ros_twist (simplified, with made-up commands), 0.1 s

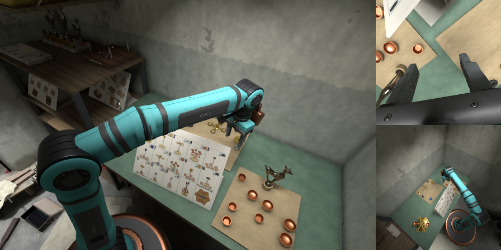R 485 -451 249, 0 1 -100, 69 72 1, 62. Camera -76 -372 805, 72 16 -67, 24 -97 2

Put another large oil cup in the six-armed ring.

twist: {linear: {x: -0.122, y: -0.202, z: -0.023}, angular: {x: 0.00, y: 0.00, z: 0.00}}
gripper: {position: 0.062}
